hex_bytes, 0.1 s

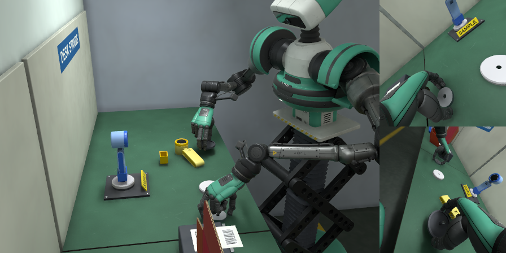R 61 622 1270, 0 100 -2, -34 -1 -94, 68, tips 15 5 124, 24 87 126, 6 88 125, -10 40 63, -21 40 57. L 79 650 859, 0 100 0, 98 1 20, 55, tips 15 -12 124, 23 -82 125, 6 -82 125, -10 -40 65, -21 -39 59. Base. Camera 666, 0 40 92, 100 1 0

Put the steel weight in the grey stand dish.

7D49187B18127F680F72380080080080080080080080080080080080080A8077F1800800800800800800673800800800800800800800800800800800800800800800800800800
